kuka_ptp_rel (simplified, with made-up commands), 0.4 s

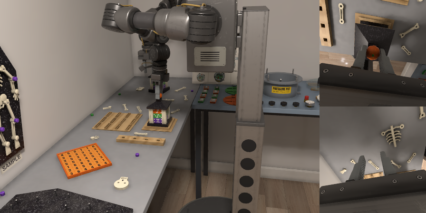R joints 103 52 -120 117 -69 -2 64, 441 -361 188, 0 1 -100, -100 2 0, 36. L joints 95 -17 -112 118 -69 -10 -142, 305 -41 157, 7 -1 -100, -9 -100 0, 29. Torso joints 833. Base. Camera -55 1317 655, 24 -90 -37, -97 -24 -5

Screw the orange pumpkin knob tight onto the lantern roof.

R: PTP_REL {A1 0.02, A2 -0.02, A3 0.01, A4 0.04, A5 -0.02, A6 0.00, A7 0.06}
L: PTP_REL {A1 -0.03, A2 0.15, A3 0.05, A4 -0.10, A5 0.05, A6 0.36, A7 -0.26}
L: GRIP(40.8)
